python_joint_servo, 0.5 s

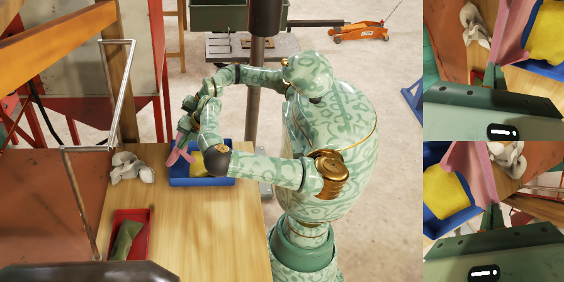R joints 74 45 -58 125 99 -129 27, 498 -201 192, 52 -5 -86, 85 -7 52, 3. L joints 107 1 -97 92 98 -98 29, 508 -79 191, 51 -5 -86, -85 8 -51, 2. Torso joints 331. Base. Camera 403 1072 1235, 0 -75 -66, -100 1 0
right.servo_j([1.288, 0.778, -1.020, 2.181, 1.732, -2.255, 0.464])
right.gripper.move(0.003)
left.servo_j([1.863, 0.016, -1.687, 1.611, 1.712, -1.711, 0.510])
left.gripper.move(0.002)
torso.move(0.331)
base.move(0.000, 0.000, 0.000)

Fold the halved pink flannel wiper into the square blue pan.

right.servo_j([1.034, 0.856, -0.917, 2.287, 1.278, -2.014, 0.217])
right.gripper.move(0.000)
left.servo_j([1.844, -0.066, -1.801, 1.651, 1.487, -1.732, 0.759])
left.gripper.move(0.000)
